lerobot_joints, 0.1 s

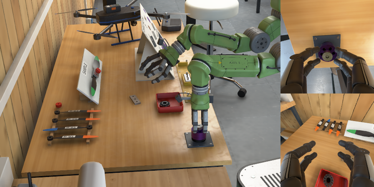R joints -3 -25 70 66 21 -64 104, 660 -157 179, 83 9 -55, 11 -99 0, 60, tips 18 -38 147, 18 38 147, -18 38 147, -18 -38 147. L joints -10 -4 83 17 39 -117 121, 543 115 65, 0 0 -100, -32 -95 0, 38, tips 19 27 147, 18 -27 147, -18 -27 147, -18 27 147. Torso joints 621. Base. Camera 1106 1453 994, -22 -85 -48, -96 27 -4
{"right_j1.pos": -2.8, "right_j2.pos": -25.3, "right_j3.pos": 70.3, "right_j4.pos": 66.2, "right_j5.pos": 20.9, "right_j6.pos": -63.9, "right_j7.pos": 103.6, "right_grip.pos": 48, "right_thumb_x.pos": 18.4, "right_thumb_y.pos": -38.2, "right_thumb_z.pos": 146.8, "right_index_x.pos": 18.4, "right_index_y.pos": 37.9, "right_index_z.pos": 146.5, "right_middle_x.pos": -18.4, "right_middle_y.pos": 37.9, "right_middle_z.pos": 147.1, "right_ring_x.pos": -18.4, "right_ring_y.pos": -37.6, "right_ring_z.pos": 146.8, "left_j1.pos": -10.2, "left_j2.pos": -4.0, "left_j3.pos": 83.1, "left_j4.pos": 16.5, "left_j5.pos": 39.1, "left_j6.pos": -117.2, "left_j7.pos": 121.2, "left_grip.pos": 30, "left_thumb_x.pos": 18.7, "left_thumb_y.pos": 27.1, "left_thumb_z.pos": 146.8, "left_index_x.pos": 18.4, "left_index_y.pos": -27.1, "left_index_z.pos": 146.8, "left_middle_x.pos": -18.4, "left_middle_y.pos": -27.1, "left_middle_z.pos": 146.7, "left_ring_x.pos": -18.4, "left_ring_y.pos": 26.9, "left_ring_z.pos": 146.8, "t1.pos": 621.3, "forward.pos": 0.0, "left.pos": 0.0, "turn_left.pos": 0.0}

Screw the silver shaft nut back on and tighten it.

{"right_j1.pos": -2.8, "right_j2.pos": -25.3, "right_j3.pos": 70.3, "right_j4.pos": 66.2, "right_j5.pos": 20.9, "right_j6.pos": -63.9, "right_j7.pos": 103.6, "right_grip.pos": 47, "right_thumb_x.pos": 18.4, "right_thumb_y.pos": -38.2, "right_thumb_z.pos": 147.1, "right_index_x.pos": 18.4, "right_index_y.pos": 37.5, "right_index_z.pos": 146.8, "right_middle_x.pos": -18.4, "right_middle_y.pos": 37.9, "right_middle_z.pos": 147.1, "right_ring_x.pos": -18.4, "right_ring_y.pos": -37.7, "right_ring_z.pos": 146.8, "left_j1.pos": -10.2, "left_j2.pos": -3.9, "left_j3.pos": 83.0, "left_j4.pos": 16.5, "left_j5.pos": 39.2, "left_j6.pos": -117.3, "left_j7.pos": 120.9, "left_grip.pos": 24, "left_thumb_x.pos": 18.7, "left_thumb_y.pos": 21.8, "left_thumb_z.pos": 146.7, "left_index_x.pos": 18.4, "left_index_y.pos": -22.2, "left_index_z.pos": 146.8, "left_middle_x.pos": -18.4, "left_middle_y.pos": -22.1, "left_middle_z.pos": 146.6, "left_ring_x.pos": -18.4, "left_ring_y.pos": 21.4, "left_ring_z.pos": 146.7, "t1.pos": 621.2, "forward.pos": 0.1, "left.pos": -0.2, "turn_left.pos": 0.0}
